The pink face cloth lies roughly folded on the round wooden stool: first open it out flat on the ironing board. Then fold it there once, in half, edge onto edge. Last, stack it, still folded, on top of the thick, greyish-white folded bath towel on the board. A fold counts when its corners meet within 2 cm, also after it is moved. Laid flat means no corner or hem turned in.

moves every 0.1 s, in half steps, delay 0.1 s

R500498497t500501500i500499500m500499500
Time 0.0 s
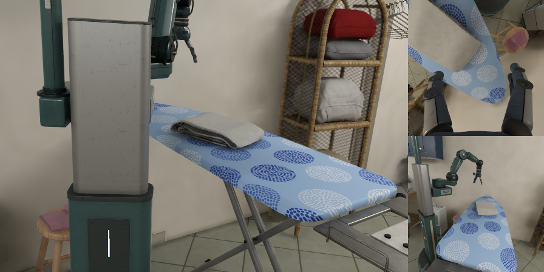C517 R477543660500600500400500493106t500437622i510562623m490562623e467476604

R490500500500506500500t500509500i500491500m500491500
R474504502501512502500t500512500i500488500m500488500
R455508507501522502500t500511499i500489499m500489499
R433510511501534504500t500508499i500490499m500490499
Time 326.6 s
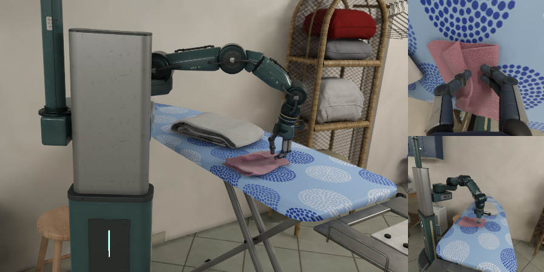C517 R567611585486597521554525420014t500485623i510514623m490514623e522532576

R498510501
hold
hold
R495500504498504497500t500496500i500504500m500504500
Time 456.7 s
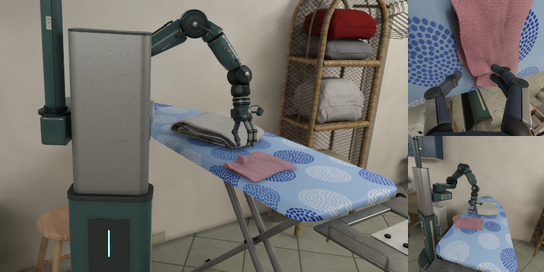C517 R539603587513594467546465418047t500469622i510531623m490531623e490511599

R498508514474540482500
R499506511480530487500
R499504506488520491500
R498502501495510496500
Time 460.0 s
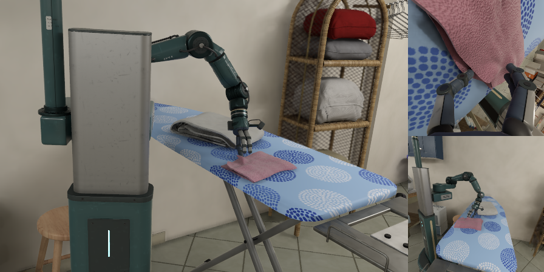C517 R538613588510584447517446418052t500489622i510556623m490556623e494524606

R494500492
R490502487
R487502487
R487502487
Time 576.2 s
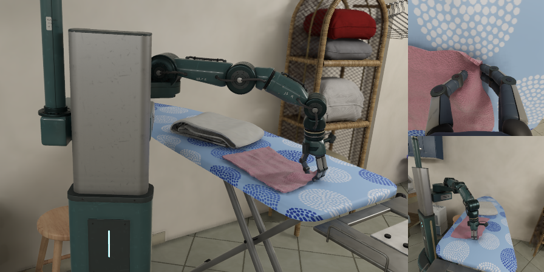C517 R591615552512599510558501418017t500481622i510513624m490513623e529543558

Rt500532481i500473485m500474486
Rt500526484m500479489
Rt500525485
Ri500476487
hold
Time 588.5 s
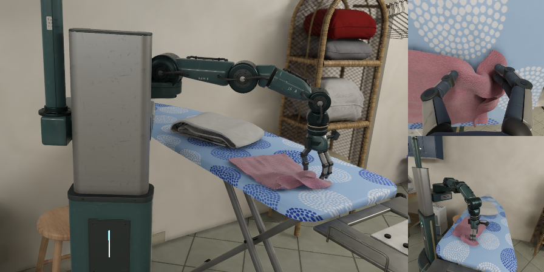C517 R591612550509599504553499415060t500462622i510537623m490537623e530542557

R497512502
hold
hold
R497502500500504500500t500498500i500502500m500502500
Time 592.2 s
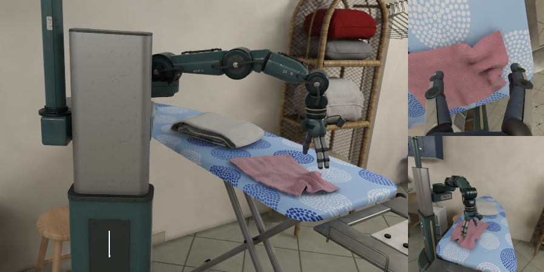C517 R584594542511599500509499400106t500437623i510563623m490563623e521527559

R447438490499554498500
R450442491500550497500
R455450491500544497500
R467462493499534498500
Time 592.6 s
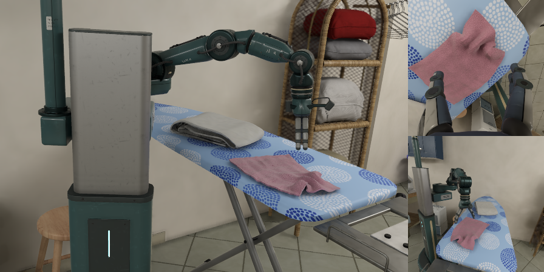C517 R574582540512599496474500404106t500437623i510563623m490563623e513519562

R476474496499522498500
R487486500500512500500
hold
hold
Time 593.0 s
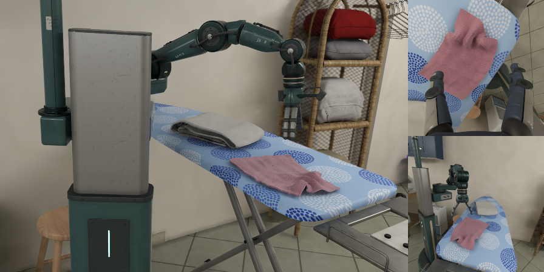C517 R569576540512599494456500410106t500437623i510563623m490563623e508514564

hold
R502506493500506500500t500504500i500496500m500495500
R509514485501514502500t500512500i500488500m500487500
R520524477505524504500
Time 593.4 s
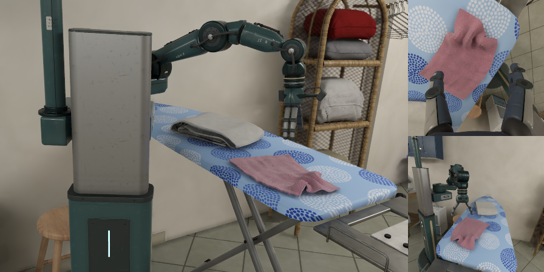C517 R569576539512599493454500411106t500438623i510562623m490562624e509515563

R530534470506534505500t500509499i500490499m500491499
R535542460506542508500t500507499i500489499m500490499
R539546455508548507500t500506500i500489500m500489500
R534544459508546507500t500506500i500488500m500489500
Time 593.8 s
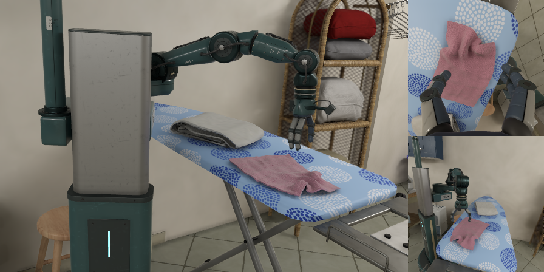C517 R577585531505600496430500428079t500452623i510545623m490545623e522525552

R529536465506538505500t500506500i500488500m500488500
R522526476504528502500t500507500i500495500m500496500
R512516486503518500500t500508500i500495500m500495500
R505508496501508502500t500509500
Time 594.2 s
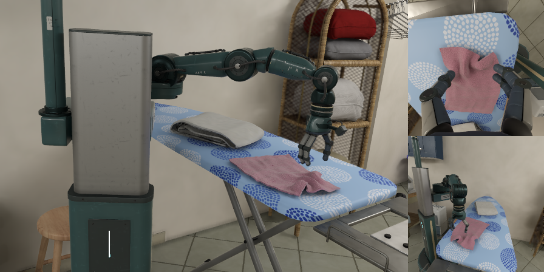C517 R583592524500600499415500448062t500458623i510534623m490535623e528532544

R498502501500502500500t500501500i500496500m500496500
Rt500511498i500487498m500487498
Rt500501500i500499500m500499500
Rt500513498i500494499m500493499
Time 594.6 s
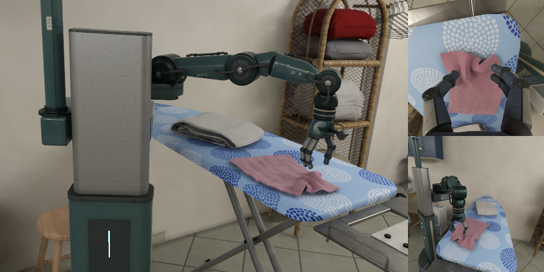C517 R583594523500600500413500451049t500465622i510529623m490530623e529534543

Rt500499501i500506501m500505501
R494506502500506500500t500494500i500509500m500509500
R486520505500514500500
R479538509498522501500t500494500i500506500
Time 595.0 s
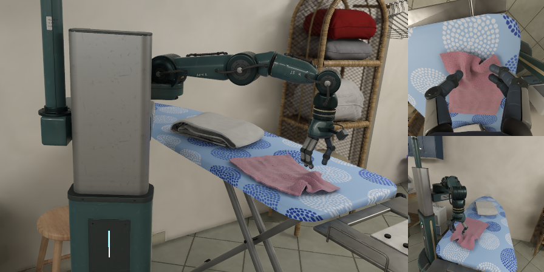C517 R583594523500600500412500453046t500469622i510530623m490530623e528534543

R472554509500532503500e485524517
R473554508498530501500
R482544506500520500500
R490534503500510500500
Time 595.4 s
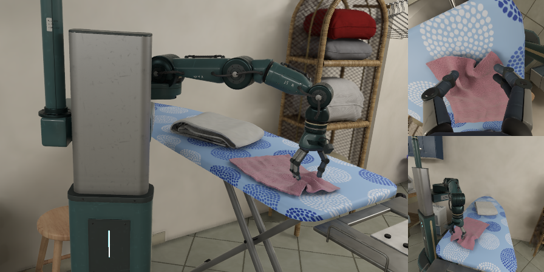C517 R578606525499600500404499473058t500463622i510536623m490536623e526539546

R494530499
R496530501
R497528502
R497520502
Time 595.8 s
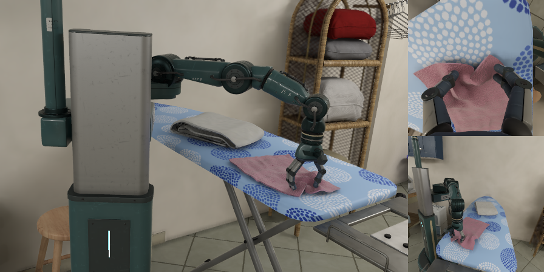C517 R577612525499600500403499476058t500463622i510536623m490536623e526541546

hold
hold
hold
R497502500500498500500t500495500i500504501m500504501
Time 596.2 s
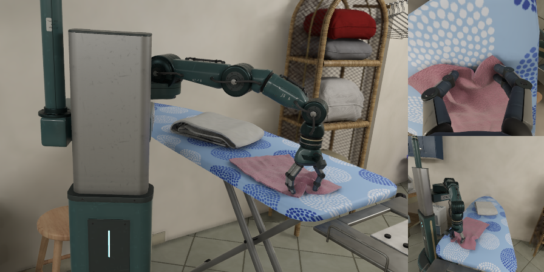C517 R577615525499600500403499476058t500463622i510536623m490536623e526543546

R496502498500494500500t500485499i500515500m500514500
R493502498500492500500t500473498i500526499m500525499
R493502498500494500500t500470496i500529497m500529497
R493502498500494500500t500480497i500525494m500525495
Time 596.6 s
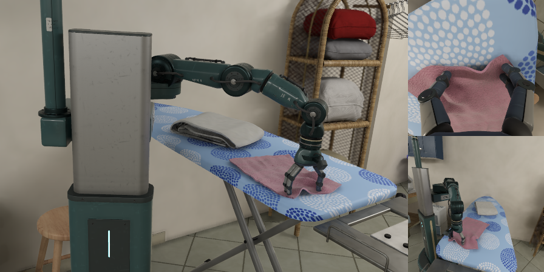C517 R577615524499600500404499472104t500440622i510559623m490557623e526542546

R493500498500494500500t500491497i500517493m500519493
R494498499500494500500t500499500i500504499m500510496
R494498499500494500500t500503501i500493503m500496502
R493498498500494500500t500504502i500489505m500489505
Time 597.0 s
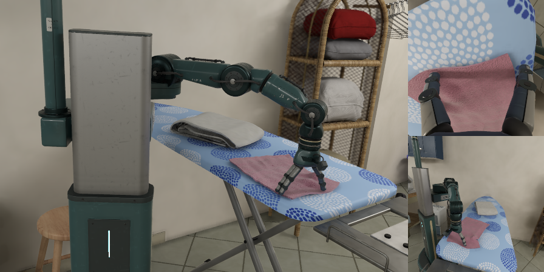C517 R576615523499600500406499467106t500432620i510571620m490574618e525542545

R493498498t500505503m500490505
R493498498499496498500t500505502m500495501
R494500499499496498500t500505503m500498499
R496500498500496500500m500500498
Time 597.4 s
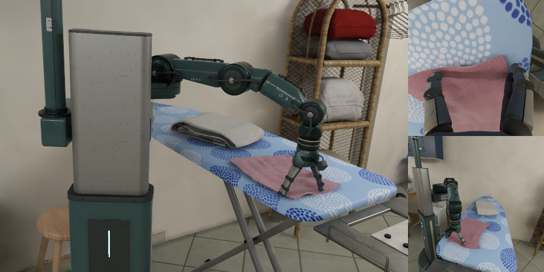C517 R575615522499600500407499464106t500436622i510563623m490562625e525542545

R495502496500496500500m500500497
R495502496500496500500m500501496
R493500498500496500500m500501499
R493500498m500502501
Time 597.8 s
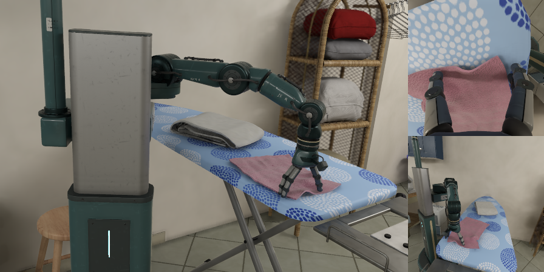C517 R575615521500600500408500461106t500435622i510563623m490562622e524541545

R493500498498498501500t500504501
R493500498498496501500
R493500498
hold
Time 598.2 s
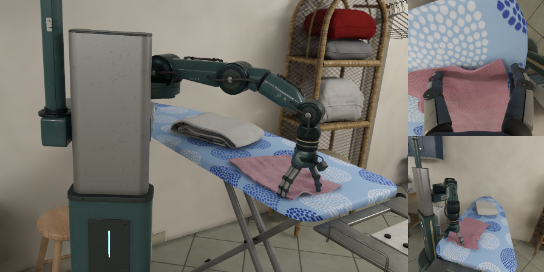C517 R574615520500600500409500459106t500437622i510563623m490564623e524541544

Rm500499500
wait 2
R497486502
R497468502500498500500
R500452507500492500500t500500501
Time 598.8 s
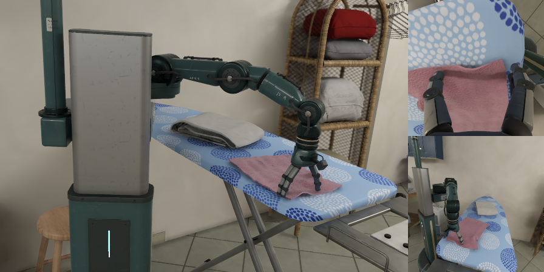C517 R574612520500600500409500459106t500439623i510563623m490562623e524539545

R504446512500486497500t500498499
R510458520500470497500t500498499e501486512
R516474528500454497500e505498514
R522484536499444496500
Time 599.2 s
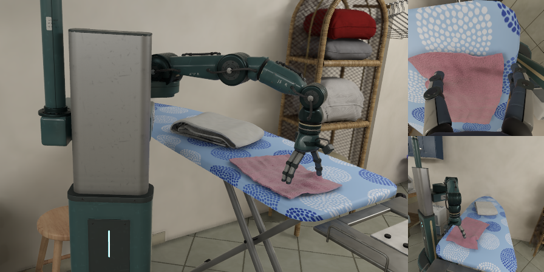C517 R576603523501600500417501444106t500437622i510563623m490562623e523535546

R525488536499438496500
R525488539499438496500
R524490537501438494500
R524490537500438493500
